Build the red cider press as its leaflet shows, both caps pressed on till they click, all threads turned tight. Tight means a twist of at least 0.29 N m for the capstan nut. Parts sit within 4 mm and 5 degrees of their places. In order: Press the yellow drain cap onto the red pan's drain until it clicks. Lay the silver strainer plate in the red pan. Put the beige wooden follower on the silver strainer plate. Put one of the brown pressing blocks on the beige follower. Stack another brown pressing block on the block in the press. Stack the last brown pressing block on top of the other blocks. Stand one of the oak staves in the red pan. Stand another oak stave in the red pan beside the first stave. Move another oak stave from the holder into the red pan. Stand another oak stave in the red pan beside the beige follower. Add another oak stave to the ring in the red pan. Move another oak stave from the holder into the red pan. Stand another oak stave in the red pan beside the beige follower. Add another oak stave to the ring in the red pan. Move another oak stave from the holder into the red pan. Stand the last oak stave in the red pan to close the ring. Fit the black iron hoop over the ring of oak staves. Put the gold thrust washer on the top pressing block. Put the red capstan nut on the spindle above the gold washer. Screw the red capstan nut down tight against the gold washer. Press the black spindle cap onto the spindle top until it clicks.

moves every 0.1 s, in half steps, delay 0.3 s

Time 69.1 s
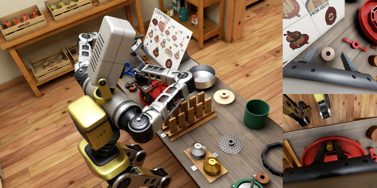C544 R455770516500600500445500583034e507703467 L457768604551582474455500411076e379700572

R505450496501502502524
R525440478496510506500
R549438458493518510500
R564448447492524512500
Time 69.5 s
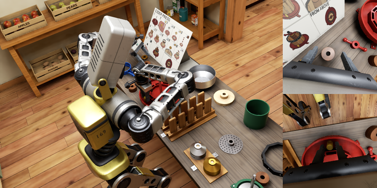C544 R455768516500600500445500583034e507701467 L457768604551582474455500411076e379700572

R568458442493526514500
R571464439492528517500
R571468439492528517500
R571474439494528516500
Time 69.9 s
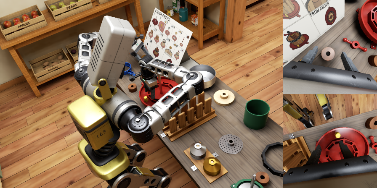C544 R464755508493600497456499590058e517696456 L457768604551582474455500411076e379700572

R573478438495528518500
R575484437495528518500e526506394
R574488440497528517500
R575492442499530518500
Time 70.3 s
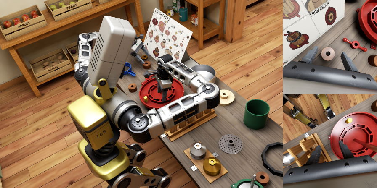C544 R480748494480598496476499597058e528697435 L457768604551582474455500411076e379700572

R576496439499530518500
R576502439499528518500
R577506443501528517500
R577512443501530517500
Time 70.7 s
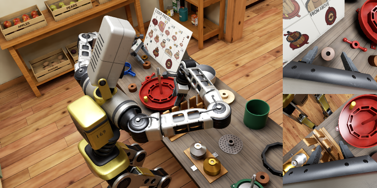C544 R497745481466594501498499600058e533699411 L457768604551582474455500411076e379700572

R575518442504530518500e479510426
R574522444506528517500e477508436
R574526446505528515500
R574530446505528515500
